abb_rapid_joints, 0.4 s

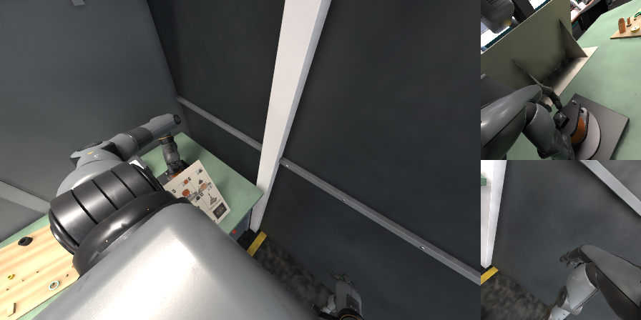R joints -47 16 -28 122 -22 -39 30, 294 -197 834, 1 1 -100, 100 0 1, 96, tips 17 -13 122, 29 106 123, 6 107 125, -18 107 121. L joints -7 66 -3 65 95 -101 -140, 256 607 883, -3 0 -100, 39 92 -2, 31, tips 18 -15 111, 27 -79 112, 6 -45 64, -14 -43 56. Torso joints 796. Base. Head 40 52. Camera 108 49 1545, 48 40 -78, 64 -77 0
T_ROB_R: MoveAbsJ [-46.7,16.5,-27.6,122.5,-21.9,-39.2,29.7], vmax, fine, tool0;
T_ROB_R: g_MoveTo 96.0;
T_ROB_R: Set_thumb [16.8,-12.8,121.9];
T_ROB_R: Set_index [29.1,106.0,123.5];
T_ROB_R: Set_middle [5.6,107.0,124.6];
T_ROB_R: Set_ring [-18.0,106.8,121.1];
T_ROB_L: MoveAbsJ [-7.5,65.8,-2.6,64.8,95.4,-101.1,-139.5], vmax, fine, tool0;
T_ROB_L: g_MoveTo 31.1;
T_ROB_L: Set_thumb [17.7,-14.5,110.8];
T_ROB_L: Set_index [26.9,-79.1,111.8];
T_ROB_L: Set_middle [5.6,-45.1,63.6];
T_ROB_L: Set_ring [-13.6,-43.1,56.1];
Set_torso [796.3];
Set_base [0.0,0.0,0.0];
Set_head [40.0,51.6];

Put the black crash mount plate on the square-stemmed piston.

T_ROB_R: Set_thumb [16.8,-12.7,121.9];
T_ROB_R: Set_index [29.1,105.9,123.5];
T_ROB_L: MoveAbsJ [-7.5,65.7,-2.7,64.8,95.3,-101.0,-139.7], vmax, fine, tool0;
T_ROB_L: g_MoveTo 31.5;
T_ROB_L: Set_thumb [17.7,-13.4,112.7];
T_ROB_L: Set_index [26.9,-80.1,113.8];
T_ROB_L: Set_middle [5.6,-45.2,64.4];
T_ROB_L: Set_ring [-13.6,-43.1,56.0];
Set_base [0.2,0.0,0.0];
